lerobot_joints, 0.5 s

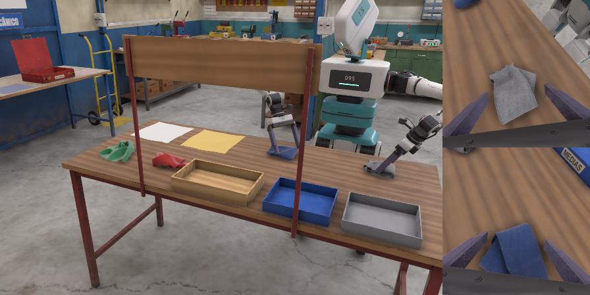R joints 83 65 -96 113 90 -50 -14, 472 -192 840, 25 43 -86, 86 -50 0, 128. L joints 85 64 -97 94 118 -73 -82, 433 255 843, -13 -48 -86, -96 26 0, 127. Torso joints 315. Base. Camera 2022 311 1523, -80 -46 -39, -50 87 0
{"right_j1.pos": 83.2, "right_j2.pos": 64.8, "right_j3.pos": -96.1, "right_j4.pos": 112.9, "right_j5.pos": 89.6, "right_j6.pos": -50.4, "right_j7.pos": -14.0, "right_grip.pos": 100, "left_j1.pos": 85.4, "left_j2.pos": 64.1, "left_j3.pos": -96.9, "left_j4.pos": 94.0, "left_j5.pos": 117.6, "left_j6.pos": -73.0, "left_j7.pos": -82.4, "left_grip.pos": 99, "t1.pos": 315.0, "forward.pos": 0.0, "left.pos": 0.0, "turn_left.pos": 0.0}

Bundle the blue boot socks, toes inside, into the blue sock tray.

{"right_j1.pos": 82.6, "right_j2.pos": 63.3, "right_j3.pos": -99.0, "right_j4.pos": 111.5, "right_j5.pos": 87.4, "right_j6.pos": -47.3, "right_j7.pos": -13.0, "right_grip.pos": 100, "left_j1.pos": 85.1, "left_j2.pos": 62.7, "left_j3.pos": -100.5, "left_j4.pos": 93.4, "left_j5.pos": 117.9, "left_j6.pos": -69.5, "left_j7.pos": -84.1, "left_grip.pos": 99, "t1.pos": 313.9, "forward.pos": 0.1, "left.pos": 0.0, "turn_left.pos": 0.0}
